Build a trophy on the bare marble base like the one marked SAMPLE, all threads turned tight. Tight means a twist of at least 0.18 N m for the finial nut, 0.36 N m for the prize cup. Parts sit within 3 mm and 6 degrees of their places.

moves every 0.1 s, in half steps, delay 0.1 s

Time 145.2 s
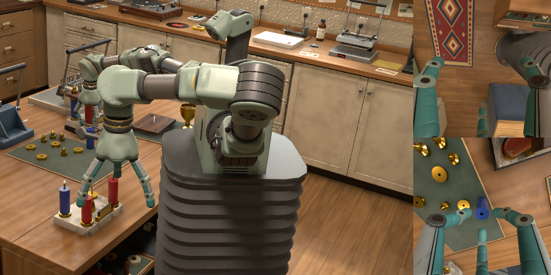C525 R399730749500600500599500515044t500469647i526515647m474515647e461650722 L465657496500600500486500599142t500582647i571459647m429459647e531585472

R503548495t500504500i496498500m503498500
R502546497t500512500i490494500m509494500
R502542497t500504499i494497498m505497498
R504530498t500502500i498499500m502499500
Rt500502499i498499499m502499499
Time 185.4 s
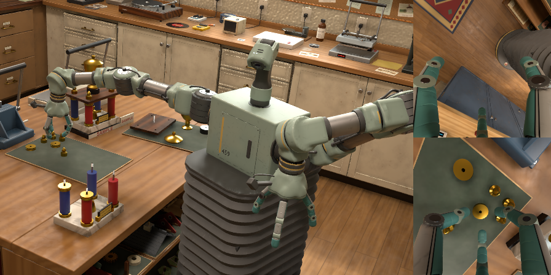C525 R364744747489599505538499593052t500466646i530517647m470517647e438675729 L561685522500600500431500572142t500582647i571459647m429459647e628614541

hold
hold
R504520498
R504544498
R506562499
R504562501
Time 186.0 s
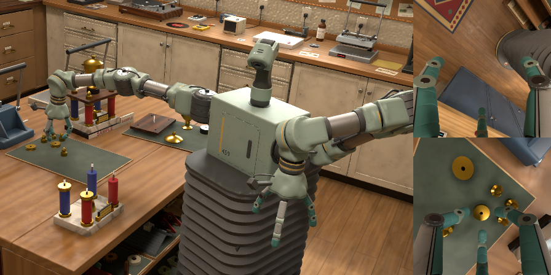C525 R364748746489599505538499593052t500466646i530517647m470517647e438676729 L562685522500600500431500572142t500582647i571459647m429459647e628614541

R504544501
R503524500
hold
Rt500504501i496498500m503498501
Rt500511500i490494500m509494501
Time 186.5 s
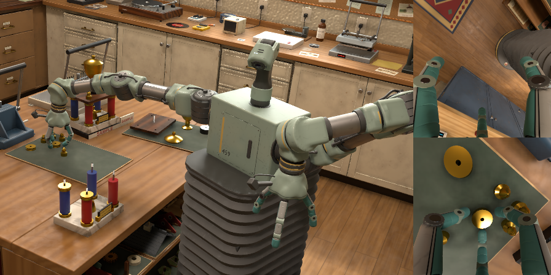C525 R365754746490599505538499593051t500466646i530517647m471517646e437679727 L562685522500600500431500572142t500582647i571459647m429459647e628613541

Rt500506500i495497500m504497501
Rt500505498i493496497m507496498
Rt500510496i486492494m513492495
Rt500516494i480489491m519489492
hold
